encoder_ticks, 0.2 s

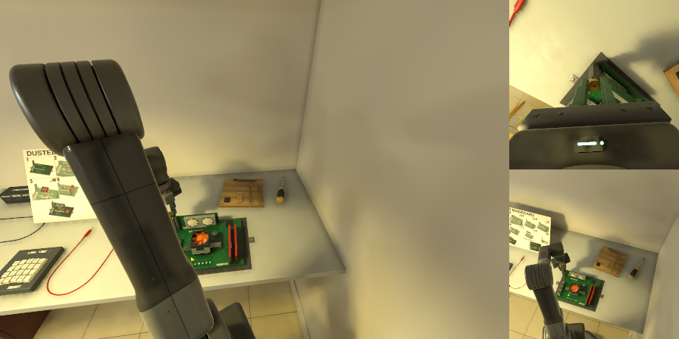R joints -7 28 95 0 56 165, 497 -9 110, 0 0 -100, 39 -92 0, 22. Torso joints 432. Base. Camera -91 -41 651, 72 -39 -57, -48 -88 0
1964,2370,3132,2048,2690,3921,22,432,0,0,2048

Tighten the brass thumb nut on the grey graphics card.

1965,2370,3131,2048,2692,3920,34,432,0,0,2048
